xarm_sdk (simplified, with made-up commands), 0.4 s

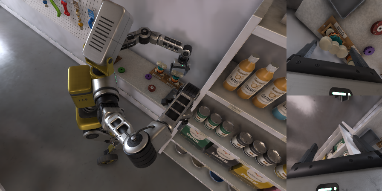R 365 -289 260, 0 0 -100, 0 100 0, 110. L 583 111 114, 0 0 -100, -96 28 0, 103. Base. Camera 53 -572 925, 23 53 -81, 96 -25 11
right.set_servo_cartesian([365.1, -289.3, 260.2, 180.0, 0.0, 179.9])
right.set_gripper_position(850)
left.set_servo_cartesian([583.5, 110.8, 113.8, 179.9, 0.2, -106.1])
left.set_gripper_position(797)
base.move(0.0, 0.0, 0.0)

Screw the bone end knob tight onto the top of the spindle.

left.set_servo_cartesian([583.3, 110.9, 113.6, 179.9, 0.2, -106.6])
left.set_gripper_position(627)
base.move(-0.3, 0.0, 0.0)
